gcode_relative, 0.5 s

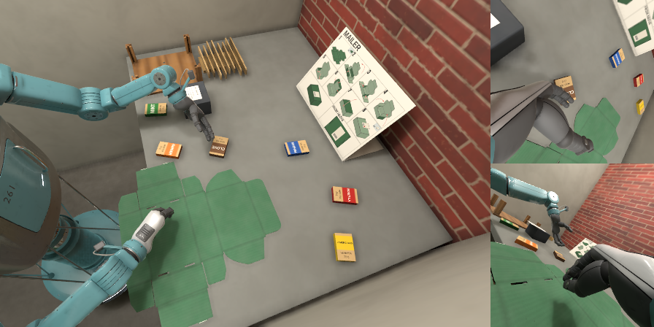R 481 -107 836, 30 50 -81, 65 52 56, 0, tips 15 41 124, 22 51 125, 4 50 125. L 648 132 902, 26 -95 -17, -36 -26 90, 80, tips 16 1 124, 21 -94 125, 4 -94 125. Base. Camera 627 -407 1617, 15 48 -87, 97 -23 5

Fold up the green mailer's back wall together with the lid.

T2 G91 G1 X0.0 Y0.0 Z0.0 A0.0 B0.0 C0.0 S80.2
M100 (base) -55.1 8.2 -6.6
